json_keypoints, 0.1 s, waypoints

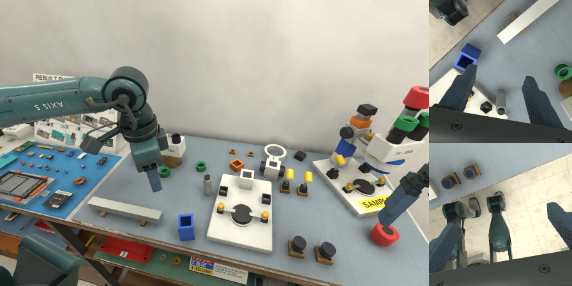R 358 -213 1063, 0 0 -100, 0 -100 0, 110. L 339 275 1000, 1 0 -100, 69 72 1, 58. Base. Head 22 38. Camera 110 32 1329, 74 29 -61, 37 -93 0
{"right": {"points": [358.1, -213.0, 1182.8, 358.0, -148.0, 1062.9, 357.9, -278.0, 1062.8]}, "left": {"points": [337.9, 275.7, 1120.0, 366.1, 303.5, 1000.3, 312.5, 247.5, 999.8]}, "base": [0.0, 0.0, 0.000], "head": [0.379, 0.655]}

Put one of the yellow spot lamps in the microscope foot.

{"right": {"points": [357.9, -213.1, 1182.8, 357.9, -148.0, 1062.8, 357.8, -278.0, 1062.8]}, "left": {"points": [337.6, 275.0, 1119.4, 366.1, 302.5, 999.6, 312.3, 246.7, 999.1]}, "base": [0.0, 0.0, 0.170], "head": [0.366, 0.655]}
